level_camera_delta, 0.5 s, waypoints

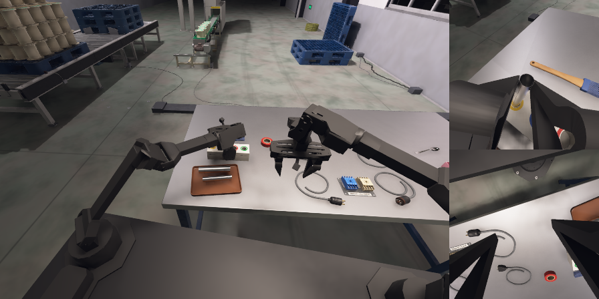R 202 436 383, 4 100 4, -99 3 13, 66. L -37 533 705, -45 58 68, 89 27 36, 14. Camera 664, 0 67 75, 100 0 0

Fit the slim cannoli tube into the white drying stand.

R500500500500500500500 L495504500507488493490
